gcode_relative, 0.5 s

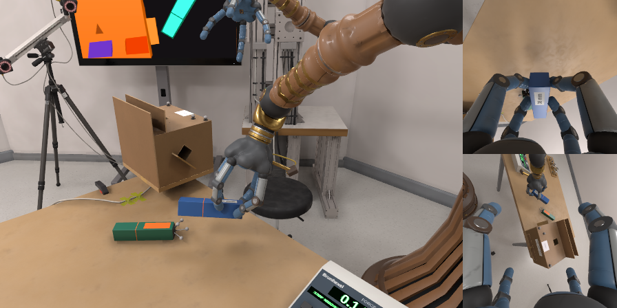R 772 -236 479, 15 69 -70, 98 -17 5, 195, tips 0 -110 179, 109 0 179, 0 109 179, -109 0 179. L 758 231 121, 40 27 -88, -70 71 -10, 49, tips 0 35 178, 34 -3 177, 3 -34 177, -34 3 177. Camera 685 965 590, 8 -91 -41, -100 -8 -1

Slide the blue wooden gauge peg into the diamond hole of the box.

T1 G91 G1 X-0.2 Y-0.7 Z0.0
T2 G91 G1 X-2.1 Y-64.0 Z28.8 A13.9 B0.9 C-15.4 S33.9
T2 M100 (middle) -2.0 -0.1 -1.0
